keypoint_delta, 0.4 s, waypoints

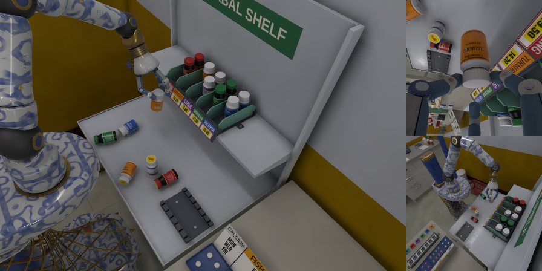R -122 691 795, 40 88 -26, 85 -25 47, 48, tips 0 -26 147, 29 16 147, -32 19 146. Base. Camera 1728, 4 76 65, 100 -5 0

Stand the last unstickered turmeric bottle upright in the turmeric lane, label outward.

R518434503566490551499492576t500504499i497496499m500500500 B500500500
